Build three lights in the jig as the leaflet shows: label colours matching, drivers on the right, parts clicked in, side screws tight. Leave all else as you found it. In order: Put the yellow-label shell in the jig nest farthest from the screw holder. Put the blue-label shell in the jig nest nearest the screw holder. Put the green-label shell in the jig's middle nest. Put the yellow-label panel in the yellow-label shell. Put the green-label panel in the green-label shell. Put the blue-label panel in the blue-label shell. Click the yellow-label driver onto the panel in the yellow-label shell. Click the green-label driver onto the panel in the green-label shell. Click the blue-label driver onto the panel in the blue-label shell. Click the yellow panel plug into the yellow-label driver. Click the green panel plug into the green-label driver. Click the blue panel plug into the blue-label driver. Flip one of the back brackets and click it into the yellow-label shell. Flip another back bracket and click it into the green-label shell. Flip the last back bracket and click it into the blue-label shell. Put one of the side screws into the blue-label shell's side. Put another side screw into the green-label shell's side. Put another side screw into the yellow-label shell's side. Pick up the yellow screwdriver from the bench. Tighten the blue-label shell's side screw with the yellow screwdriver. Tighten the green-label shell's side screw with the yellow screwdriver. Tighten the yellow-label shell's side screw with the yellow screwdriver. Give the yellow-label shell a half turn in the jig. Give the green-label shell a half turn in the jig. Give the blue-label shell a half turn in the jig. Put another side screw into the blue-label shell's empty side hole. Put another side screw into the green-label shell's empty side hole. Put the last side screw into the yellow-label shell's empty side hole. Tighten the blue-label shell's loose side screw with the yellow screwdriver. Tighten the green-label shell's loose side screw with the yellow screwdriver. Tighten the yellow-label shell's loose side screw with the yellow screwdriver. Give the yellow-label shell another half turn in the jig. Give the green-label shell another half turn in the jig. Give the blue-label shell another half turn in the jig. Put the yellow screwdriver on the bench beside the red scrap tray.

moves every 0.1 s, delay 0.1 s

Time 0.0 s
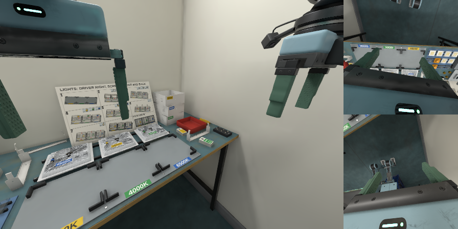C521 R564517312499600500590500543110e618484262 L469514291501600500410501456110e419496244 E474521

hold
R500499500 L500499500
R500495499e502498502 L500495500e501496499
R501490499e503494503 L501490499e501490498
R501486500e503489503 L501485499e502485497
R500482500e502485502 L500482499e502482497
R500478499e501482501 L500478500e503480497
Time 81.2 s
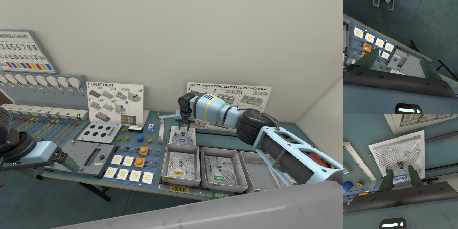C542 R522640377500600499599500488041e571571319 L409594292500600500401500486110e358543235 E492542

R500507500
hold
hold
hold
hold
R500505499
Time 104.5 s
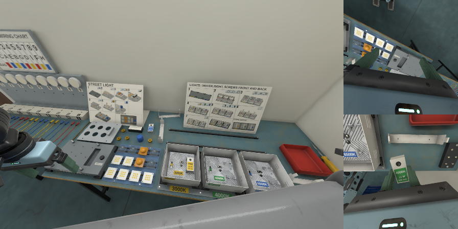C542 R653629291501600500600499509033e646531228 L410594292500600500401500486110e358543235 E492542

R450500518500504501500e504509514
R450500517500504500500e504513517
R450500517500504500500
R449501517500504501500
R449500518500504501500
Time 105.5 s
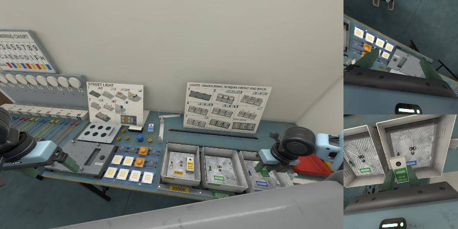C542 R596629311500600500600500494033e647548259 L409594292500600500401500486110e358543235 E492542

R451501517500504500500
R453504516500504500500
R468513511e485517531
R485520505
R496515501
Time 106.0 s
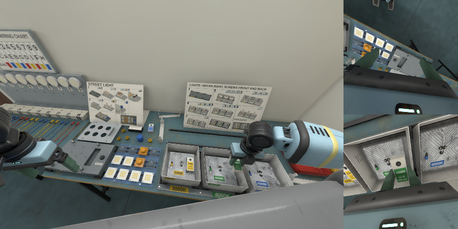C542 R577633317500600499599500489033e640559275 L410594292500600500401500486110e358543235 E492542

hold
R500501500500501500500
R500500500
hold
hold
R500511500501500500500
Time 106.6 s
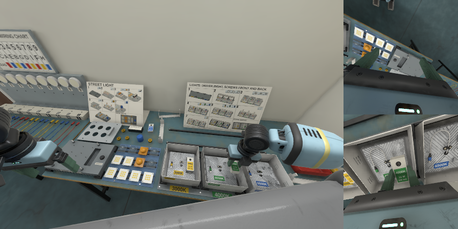C542 R576636317500600499599500488033e639560277 L409594292500600500401500486110e358543235 E492542

R500522499
R500525499
R500520500501500500500
R500516500
R500513500
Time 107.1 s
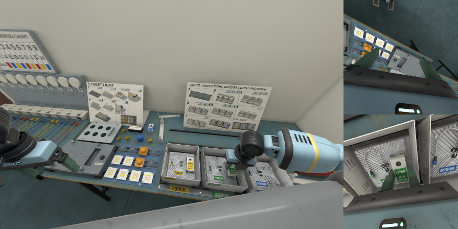C542 R576645317500600500599500488033e637564278 L409594292500600500401500486110e358543235 E492542

R500512500
R500510500
R500510500
R500509500
R500503500
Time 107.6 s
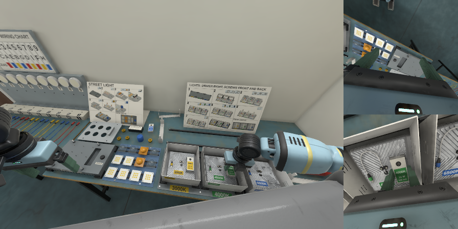C542 R576648318500600501599500488033e637565279 L409595292500600500401500486110e358543236 E492542

R500497500
R500496500
hold
hold
hold
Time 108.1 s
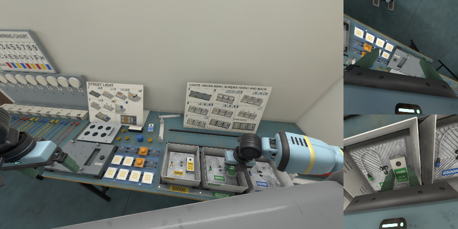C542 R576647317500600501599500488033e637565278 L409594292500600500401500486110e358543235 E492542

R500499500
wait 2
R500502500
R500504500500500500510
R500503499500500500508
hold
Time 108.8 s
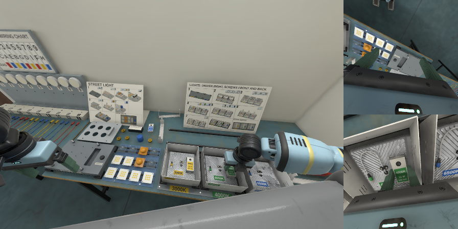C542 R576648317500600501599500488041e637565278 L409594292500600500401500486110e358543235 E492542

hold
R500498500
R500488500
R500477500
R500468500
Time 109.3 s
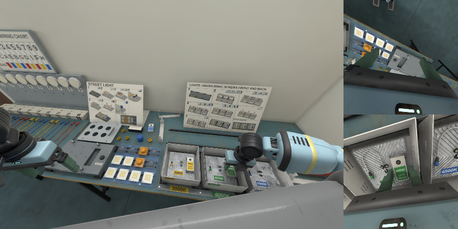C542 R576645317500600501599500488041e637564278 L409594292500600500401500486110e358543235 E492542

R500464500
R500468500
R500477500
R500488500
hold
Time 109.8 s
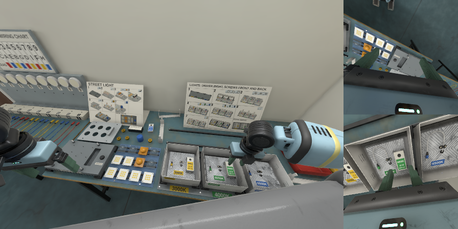C542 R576629317500600501599500488041e640559276 L409594292500600500401500486110e358543235 E492542

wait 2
B500501500
B502504500
B504509500
B506515500
B508520500
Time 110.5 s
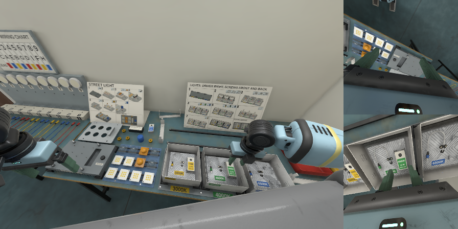C542 R576629317500600501599500488041e639559276 L409594292500600500401500486110e357543235 E492542

B509524501
B511528501
B512531501
B513533500
B514535500
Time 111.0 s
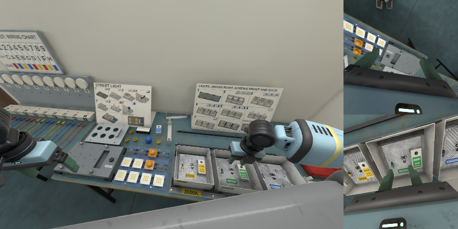C542 R576629317500600501599500488041e639559276 L409594292500600500401500486110e358543235 E492542

B515536500
B515537501
B514537501
B514536501
B513534500
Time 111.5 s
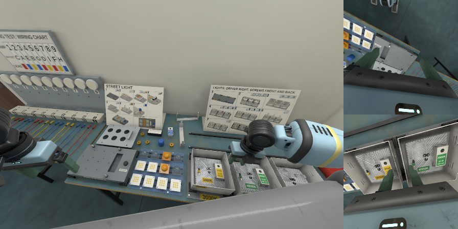C542 R576629317500600501599500488041e640558276 L409594292500600500401500486110e358543235 E492542

B513532500
B512529501
B510525501
R501500500 B508521500
B506516500
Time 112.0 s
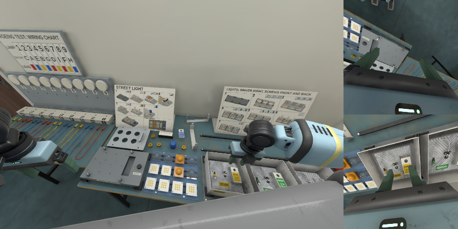C542 R576629317500600501599500488041e639558276 L410595292500600500401500486110e357543235 E492542

B505512500
B503507500
hold
hold
hold
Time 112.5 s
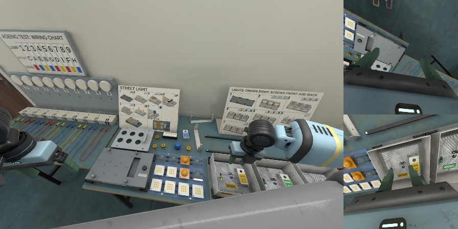C542 R576629317500600501599500488041e640558275 L410595292500600500401500486110e358543235 E492542

hold
hold
R490500512500499500513
R481500524500498500500
R473500533500498500500
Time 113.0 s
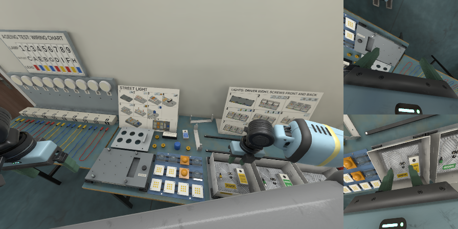C542 R575629319500600501599500488045e639559278 L409594292500600500401500486110e358543235 E492542

R469500538500498500500
R467500540500497500500
R468500539500497500500
R468499539500497500500e465506533
R468500539500497500500e463504531
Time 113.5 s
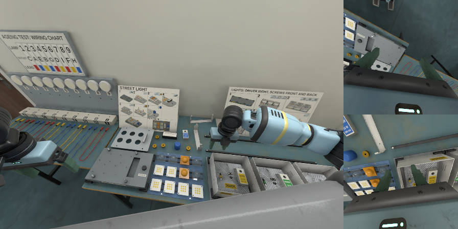C542 R559629339500600500600500493054e623567297 L409594292500600500401500486110e358543235 E492542

R468500540500497500500e461504529
R468501539500497500500e460503527
R468500539
R468500539501498500500
R468502539501497500500
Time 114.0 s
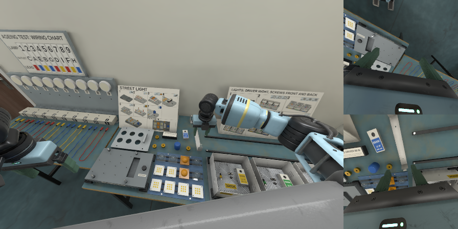C542 R541629360500600499600500498054e601569312 L410594292500600500401500486110e358543235 E492542

R469506538500497500500
R474520531500498500500
R482532522501498500500
R491536512
R498530505
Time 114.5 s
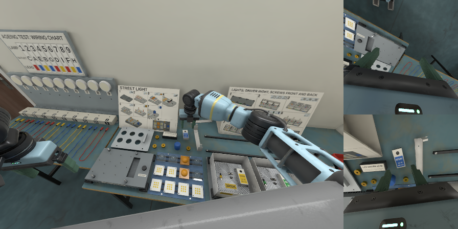C542 R526636378500600499600500503054e575571319 L410594292500600500401500486110e358543235 E492542

R501518500
hold
hold
hold
hold
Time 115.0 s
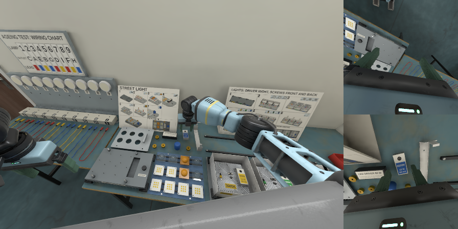C542 R526644379500600500600500503054e571575318 L409594292500600500401500486110e358543235 E492542

hold
hold
R501500500
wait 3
R500513500500501501492
R500525500
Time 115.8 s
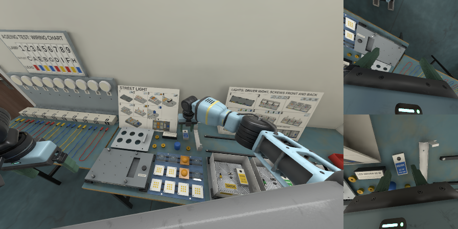C542 R526644379500600500600500503054e572575318 L409594292500600500401500486110e358543235 E492542

R500526499
R500518500
R500510500500500500500
R500504499
hold
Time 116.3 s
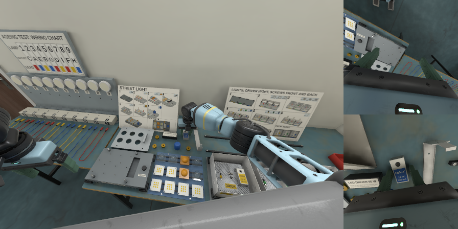C542 R526654379500600500600500502046e567579317 L409594292500600500401500486110e358543235 E492542

R500500500500500500460
R500500500500500500460
R500500500500500500461
hold
hold
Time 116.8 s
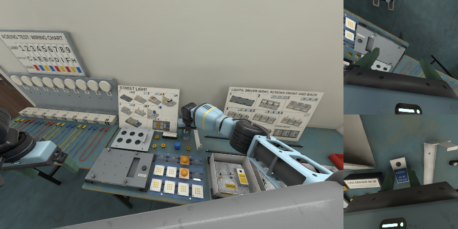C542 R526655379500600500600500503033e568579317 L409594292500600500401500486110e358543235 E492542

hold
R500483500e507489503
R500465500e515482506
R502452501e519478506
R505452497e521480505
R518456492
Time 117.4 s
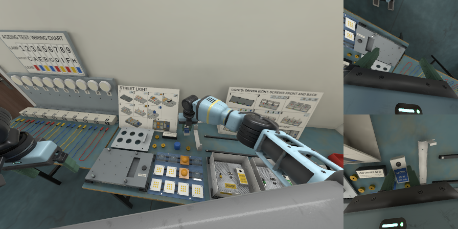C542 R527640379500600500600500502033e573574319 L409595292500600500401500486110e358543235 E492542

R533470484500501500500
R544486478
R548495475499501500500
R549500474499502500500
R550500475e549495475
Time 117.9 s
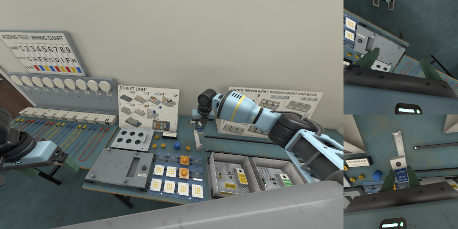C542 R549629367499600500600501500033e602569311 L409594292500600500401500486110e358543235 E492542

R550500475500501500500e546492473
R549500475500501500500
R549500474
R549500474500502500500
R549500475
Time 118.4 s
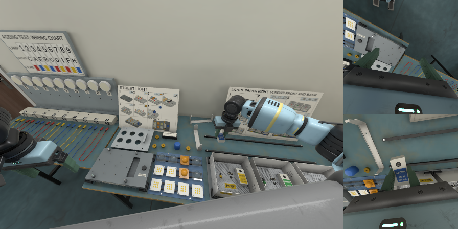C542 R576629353499600501600501498033e626565294 L409594292500600500401500486110e358543235 E492542

R549500475499501499500
R548500475499501499500
R548500475
R549500475500501500500
R549500475500502500500
